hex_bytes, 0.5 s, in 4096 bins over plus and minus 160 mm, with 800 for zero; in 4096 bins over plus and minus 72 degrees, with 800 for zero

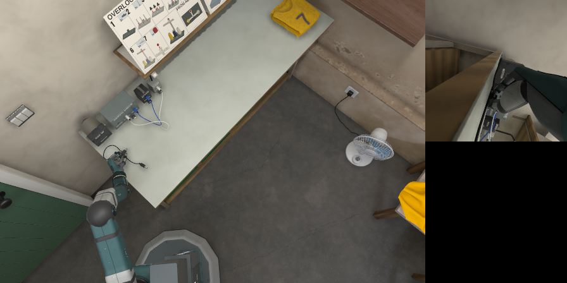R -495 1570 440, 33 48 81, -88 -15 44, 2, tips 15 35 124, 16 61 126, 7 44 67. Base. Camera 1583, -2 95 31, 100 2 0

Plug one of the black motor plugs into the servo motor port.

800800800800800800FFF800800800800800800800800800800800800
